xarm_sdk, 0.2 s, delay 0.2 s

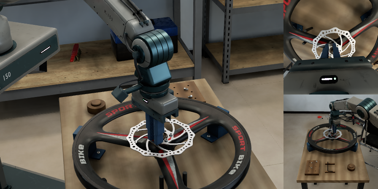R 718 -202 109, -1 0 -100, -89 45 1, 13. Camera 1100 -1018 745, -39 77 -50, 90 43 -5
arm.set_servo_cartesian([718.5, -202.1, 108.6, 179.7, -0.2, -117.1])
arm.set_gripper_position(100)

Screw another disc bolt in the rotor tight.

arm.set_servo_cartesian([719.4, -201.7, 108.5, 179.8, 0.2, -67.1])
arm.set_gripper_position(169)
